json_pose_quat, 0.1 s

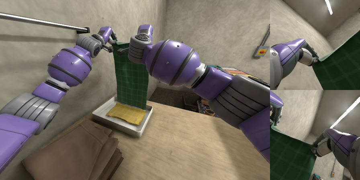R 746 25 467, 93 -11 -34, 34 -4 94, 0, tips 19 46 121, 22 56 126, 4 48 123, -12 47 121. L 805 208 474, 93 -12 -34, -34 4 -94, 0, tips 17 -48 121, 22 -55 126, 4 -50 125, -12 -47 121. Base. Head 7 26. Camera 204 11 444, 89 11 -43, 12 -99 0
{"right": {"position": [0.746, 0.025, 0.467], "rotation": [0.431, 0.613, 0.543, 0.380], "gripper": 0.000, "thumb": [0.019, 0.046, 0.121], "index": [0.022, 0.056, 0.126], "middle": [0.004, 0.048, 0.123], "ring": [-0.012, 0.047, 0.121]}, "left": {"position": [0.805, 0.208, 0.474], "rotation": [0.378, -0.541, 0.615, -0.431], "gripper": 0.000, "thumb": [0.017, -0.048, 0.121], "index": [0.022, -0.055, 0.126], "middle": [0.004, -0.050, 0.125], "ring": [-0.012, -0.047, 0.121]}, "base": [0.000, 0.000, 0.000], "head": [0.121, 0.449]}

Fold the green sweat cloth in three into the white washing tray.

{"right": {"position": [0.734, 0.029, 0.462], "rotation": [0.427, 0.615, 0.545, 0.378], "thumb": [0.019, 0.067, 0.110], "index": [0.019, 0.035, 0.117], "middle": [0.005, 0.045, 0.121]}, "left": {"position": [0.793, 0.212, 0.469], "rotation": [0.375, -0.543, 0.616, -0.430], "thumb": [0.019, -0.068, 0.110], "index": [0.019, -0.034, 0.117], "middle": [0.005, -0.043, 0.120], "ring": [-0.012, -0.048, 0.121]}}
